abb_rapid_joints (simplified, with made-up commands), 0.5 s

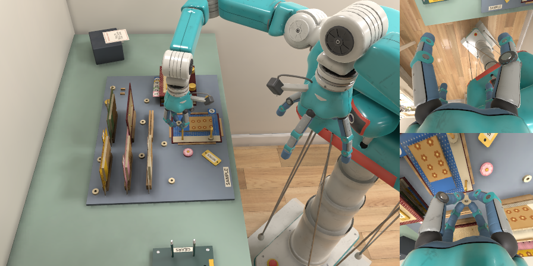R joints 22 86 -29 120 83 -83 46, 346 -434 93, 0 0 -100, 99 -14 0, 16, tips 0 -14 123, 15 0 123, 0 15 123, -15 0 122. L joints 117 24 -64 83 -64 103 -1, 353 -36 396, 0 0 -100, 0 -100 0, 126, tips 0 73 123, 73 0 123, 0 -73 123, -73 0 123. Torso joints 445. Base. Camera 804 142 883, -45 -48 -75, -75 66 3
T_ROB_R: MoveAbsJ [21.7,86.2,-28.8,119.7,83.2,-83.1,45.9], v10, fine, tool0;
T_ROB_R: g_MoveTo 15.6;
T_ROB_R: Set_thumb [0.0,-14.4,122.7];
T_ROB_R: Set_index [14.7,0.0,122.6];
T_ROB_R: Set_middle [0.0,14.7,122.6];
T_ROB_R: Set_ring [-14.5,0.0,122.5];
T_ROB_L: MoveAbsJ [116.9,24.5,-63.6,82.6,-64.4,102.9,-1.1], v10, fine, tool0;
T_ROB_L: g_MoveTo 126.1;
T_ROB_L: Set_thumb [0.0,72.7,123.1];
T_ROB_L: Set_index [72.8,0.0,123.1];
T_ROB_L: Set_middle [0.0,-72.8,123.1];
T_ROB_L: Set_ring [-72.8,0.0,123.1];
Set_torso [444.9];
Set_base [0.0,0.0,0.0];

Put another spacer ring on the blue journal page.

T_ROB_R: MoveAbsJ [19.6,83.7,-31.0,120.2,78.8,-81.0,47.5], v80, fine, tool0;
T_ROB_R: g_MoveTo 13.5;
T_ROB_R: Set_thumb [0.0,-13.3,122.9];
T_ROB_R: Set_index [13.6,0.0,122.8];
T_ROB_R: Set_middle [0.0,13.3,122.8];
T_ROB_R: Set_ring [-13.6,0.0,122.0];
Set_base [-0.1,0.0,0.0];
